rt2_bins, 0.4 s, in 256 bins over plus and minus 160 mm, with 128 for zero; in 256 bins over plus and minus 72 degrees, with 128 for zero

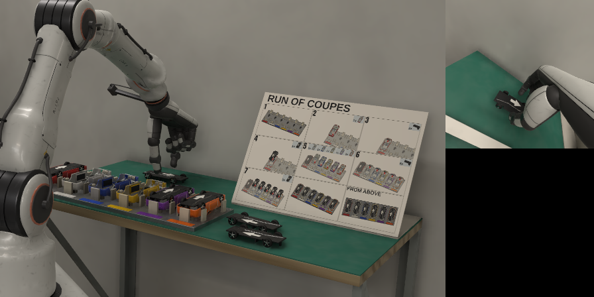R 598 466 38, 1 0 -100, 87 49 1, 35, tips 21 27 176, 21 106 178, 9 62 105, -14 57 94, -30 56 84. Base. Camera -260 -1224 497, 51 83 -21, 86 -51 5

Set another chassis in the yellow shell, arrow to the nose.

0 128 129 114 128 128 129 189 128 128 128 128 128 128 128 128 128 128 128 128 128 128 128 128 128 128
